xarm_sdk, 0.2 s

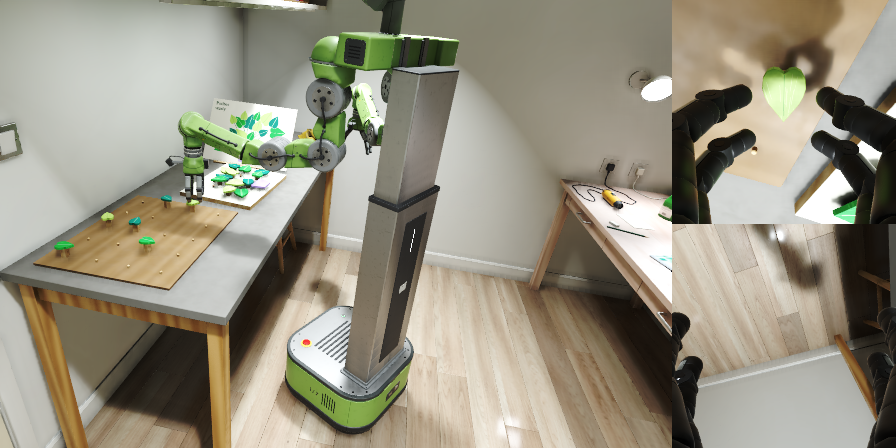R 410 -429 135, 0 0 -100, 97 24 0, 126, tips 18 -74 147, 18 74 147, -18 74 147, -18 -74 147. L 509 377 73, 0 0 -100, 77 -64 0, 44, tips 18 30 147, 18 -30 147, -18 -29 147, -18 30 147. Base. Camera -708 1168 714, 53 -72 -45, -77 -63 10
right.set_servo_cartesian([409.7, -429.2, 135.4, 179.9, -0.3, 103.6])
right.set_gripper_position(850)
right.move_thumb(18.4, -73.8, 146.7)
right.move_index(18.4, 73.7, 146.7)
right.move_middle(-18.4, 73.7, 146.7)
right.move_ring(-18.4, -73.7, 146.7)
left.set_servo_cartesian([509.2, 377.1, 72.9, 180.0, 0.0, 50.3])
left.set_gripper_position(297)
left.move_thumb(18.4, 29.7, 146.7)
left.move_index(18.4, -30.3, 147.0)
left.move_middle(-18.4, -29.4, 146.6)
left.move_ring(-18.4, 29.7, 146.6)
base.move(0.0, 0.0, 0.0)

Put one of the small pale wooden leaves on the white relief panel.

right.set_servo_cartesian([409.8, -429.6, 135.2, 179.9, -0.2, 103.7])
left.set_servo_cartesian([508.0, 378.5, 71.7, 180.2, -0.1, 50.5])
left.set_gripper_position(294)
left.move_thumb(18.4, 29.5, 146.7)
left.move_index(18.4, -30.2, 147.0)
left.move_middle(-18.4, -29.8, 146.6)
left.move_ring(-18.4, 29.8, 146.5)
base.move(-0.1, 0.0, 0.0)
